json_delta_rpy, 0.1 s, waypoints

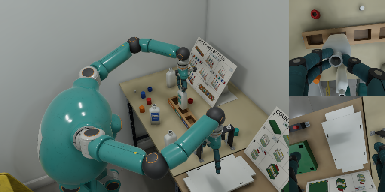R 551 -330 1030, 0 -1 -100, 0 100 -1, 126, tips 0 -75 146, 12 74 147, -12 74 147. L 571 221 983, -1 2 -100, 5 -100 -2, 14, tips 0 16 145, 12 -14 146, -12 -15 146. Base. Camera 204 -1132 2078, 8 77 -63, 98 -17 -8

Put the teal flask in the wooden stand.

{"right": {"position": {"x": -0.3, "y": 0.5, "z": 0.3}, "rotation": {"roll": 0.7, "pitch": 0.1, "yaw": -0.1}, "index": {"index_x": 0.0, "index_y": -0.1, "index_z": 0.0}, "middle": {"middle_x": 0.0, "middle_y": -0.1, "middle_z": 0.0}}, "left": {"position": {"x": 2.0, "y": -3.3, "z": -2.6}, "rotation": {"roll": 0.3, "pitch": -0.3, "yaw": -1.4}, "grip": 0.00, "thumb": {"thumb_x": 0.0, "thumb_y": -13.1, "thumb_z": -5.2}, "index": {"index_x": 0.0, "index_y": 9.8, "index_z": -3.8}, "middle": {"middle_x": 0.0, "middle_y": 10.3, "middle_z": -3.8}}, "base": {"forward": -0.2, "left": 0.0, "turn_left": 0.0}}
